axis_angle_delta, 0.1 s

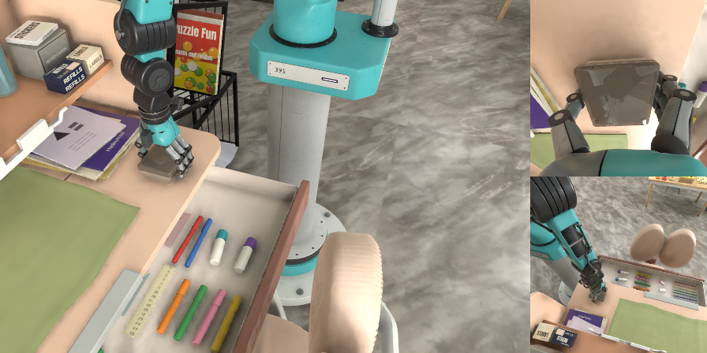R 397 -196 116, 0 0 -100, 1 100 0, 84, tips 0 -50 122, 19 48 123, 0 48 123, -19 48 123. Camera 1006 233 782, -68 -22 -70, -32 95 2

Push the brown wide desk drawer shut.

position: 0.0 0.0 2.4; gripper: 9.3; thumb: 0.0 -0.6 0.0; index: 0.0 0.6 0.0; middle: 0.0 0.6 0.0; ring: 0.0 0.6 0.0
